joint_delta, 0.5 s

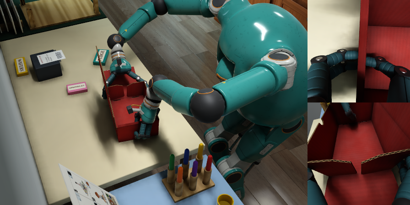R joints 73 64 -59 90 -46 50 -164, 527 -96 48, -1 85 -53, 100 -2 -6, 126, tips 0 -96 131, 12 88 138, -12 85 140. L joints 114 57 -100 115 -115 66 3, 519 125 27, 36 4 -93, 4 -100 -3, 5, tips 0 16 128, 12 -7 129, -12 -7 127. Torso joints 406. Base. Camera 672 1051 1039, -17 -72 -67, -98 22 1

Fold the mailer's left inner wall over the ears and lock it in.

R503498498501498497505500t500502501i500498501m500499500 L494493492514454509532495t500487493i500513492m500513494 B500500500
